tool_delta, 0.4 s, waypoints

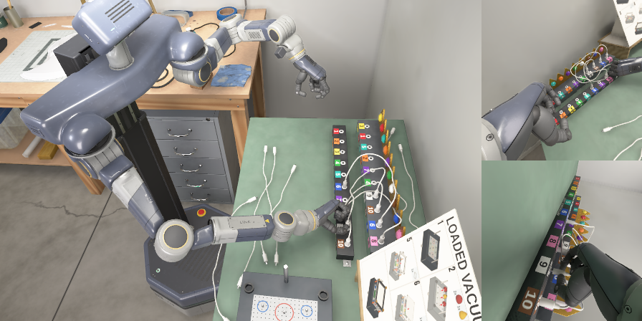R 229 977 578, 85 46 -27, 34 -7 94, 1, tips 17 34 107, 20 55 108, 6 45 63, -10 43 56, -22 42 51. L 147 772 936, -9 97 -24, -93 1 36, 16, tips 17 -25 106, 17 -69 108, 6 -43 74, -10 -41 66, -21 -39 59. Base. Camera 1032, -8 74 66, 99 11 0

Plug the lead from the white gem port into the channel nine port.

R501499501500500500499t501513493i501489493m500500500r499500500l501499501 L500500500500500500501t500501500i500500499m500500500r500500500l500500500 B500500500
